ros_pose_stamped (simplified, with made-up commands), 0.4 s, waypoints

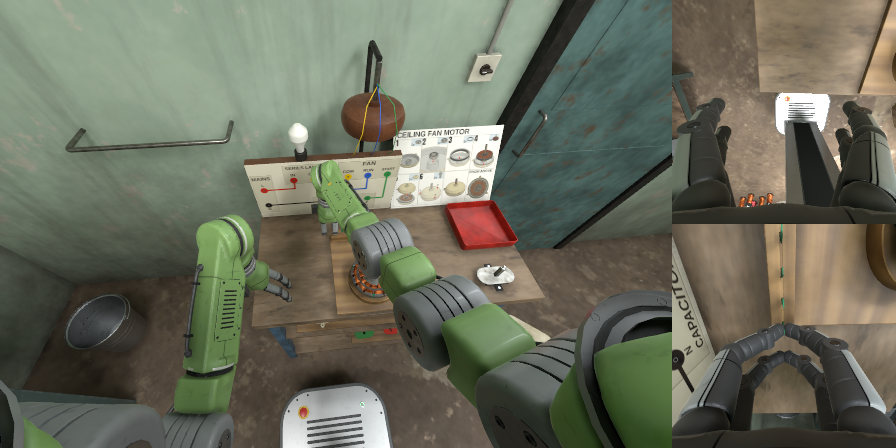R 643 -41 74, 0 0 -100, -100 1 0, 0, tips 18 -6 147, 18 7 147, -18 5 147, -18 -5 147. L 381 160 187, 0 0 -100, 0 -100 0, 126, tips 18 74 147, 18 -74 147, -18 -74 147, -18 74 147. Base. Camera 107 -7 828, 59 -6 -80, -11 -99 0
right_pose: {position: {x: 0.6435, y: -0.0408, z: 0.0742}, orientation: {x: -0.705, y: 0.709, z: -0.001, w: 0.000}}
right_gripper: {position: 0.0000}
right_thumb: {thumb_x: 0.0184, thumb_y: -0.0056, thumb_z: 0.1467}
right_index: {index_x: 0.0184, index_y: 0.0067, index_z: 0.1469}
right_middle: {middle_x: -0.0184, middle_y: 0.0054, middle_z: 0.1467}
right_ring: {ring_x: -0.0184, ring_y: -0.0055, ring_z: 0.1467}
left_pose: {position: {x: 0.3807, y: 0.1598, z: 0.1872}, orientation: {x: 1.000, y: 0.000, z: -0.001, w: 0.000}}
left_gripper: {position: 0.1261}
left_thumb: {thumb_x: 0.0184, thumb_y: 0.0740, thumb_z: 0.1466}
left_index: {index_x: 0.0184, index_y: -0.0741, index_z: 0.1465}
left_middle: {middle_x: -0.0184, middle_y: -0.0741, middle_z: 0.1465}
left_ring: {ring_x: -0.0184, ring_y: 0.0741, ring_z: 0.1465}
base: {forward: 0.0000, left: 0.0000, turn_left: 0.000}

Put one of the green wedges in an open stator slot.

right_pose: {position: {x: 0.6385, y: -0.0402, z: 0.1042}, orientation: {x: -0.663, y: 0.749, z: 0.000, w: 0.000}}
right_gripper: {position: 0.0004}
right_thumb: {thumb_x: 0.0184, thumb_y: 0.0209, thumb_z: 0.1282}
right_index: {index_x: 0.0184, index_y: -0.0318, index_z: 0.1183}
right_middle: {middle_x: -0.0184, middle_y: -0.0320, middle_z: 0.1178}
right_ring: {ring_x: -0.0184, ring_y: 0.0319, ring_z: 0.1178}
left_pose: {position: {x: 0.3808, y: 0.1596, z: 0.1880}, orientation: {x: 1.000, y: 0.000, z: -0.001, w: 0.000}}
base: {forward: 0.0004, left: -0.0003, turn_left: 0.000}
